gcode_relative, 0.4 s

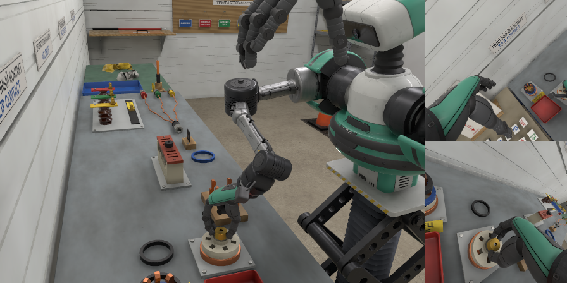R 468 44 70, 1 1 -100, 68 -73 0, 27, tips 14 25 124, 24 67 125, 6 67 126, -10 43 56, -22 42 51. L 481 317 526, -1 -1 -100, -98 17 0, 96, tips 15 12 123, 21 -106 124, 4 -106 125, -13 -107 122, -28 -104 102. Base. Camera 700 700 591, -28 -88 -39, -96 29 2

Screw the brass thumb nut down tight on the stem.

T1 G91 G1 X1.0 Y1.0 Z1.6 A0.0 B-0.3 C41.6 S41.0
T1 M100 (thumb) 0.0 -6.5 0.2
T1 M100 (index) -0.3 8.3 0.0
T1 M100 (middle) -0.1 8.7 0.3
T1 M100 (ring) 0.2 -2.3 4.2
T1 M100 (little) -0.6 -0.6 3.7
